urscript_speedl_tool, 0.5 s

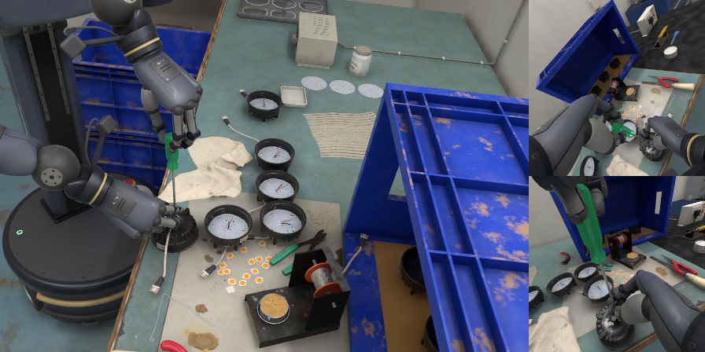R -109 662 618, 48 71 52, 73 0 -68, 0, tips 15 40 124, 24 51 126, 6 51 125, -10 43 56, -22 42 51. L -109 492 618, 0 100 0, -84 0 55, 11, tips 15 -34 124, 23 -59 125, 7 -61 124, -10 -43 56, -22 -42 50. Camera 743, 6 67 74, 100 -9 0

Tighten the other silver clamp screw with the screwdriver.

speedl(in_tool([0.000, 0.000, 0.000, 0.00, 0.00, 0.00]), a=5) # right
rq_move(255) # right
set_thumb([0.000, 0.000, 0.000]) # right
set_index([0.000, 0.000, 0.000]) # right
set_middle([0.000, 0.000, 0.000]) # right
set_ring([0.000, 0.000, 0.000]) # right
set_little([0.000, 0.000, 0.000]) # right
speedl(in_tool([-0.002, 0.001, 0.000, 0.01, 0.00, 1.68]), a=5) # left
rq_move(255) # left
set_thumb([0.000, 0.000, 0.000]) # left
set_index([0.000, 0.000, 0.000]) # left
set_middle([0.000, 0.000, 0.000]) # left
set_ring([0.000, 0.000, 0.000]) # left
set_little([0.000, 0.000, 0.000]) # left
